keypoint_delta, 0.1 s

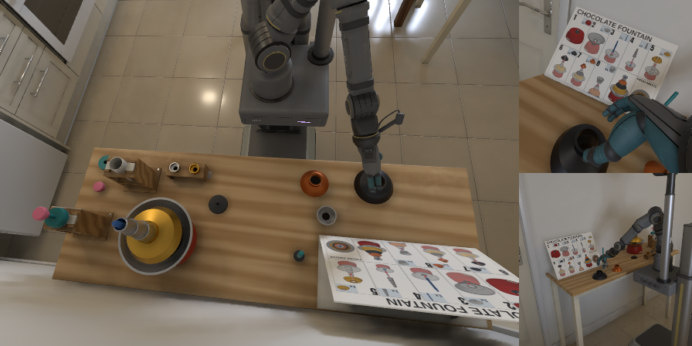R 265 739 248, 40 91 -12, -19 -5 -98, 59, tips 13 3 105, 18 75 105, 3 75 105. Base. Camera 823, -8 94 34, 100 8 0

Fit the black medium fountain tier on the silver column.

R498500500501501504499501496t500500500i500500500m500501500 B500500500
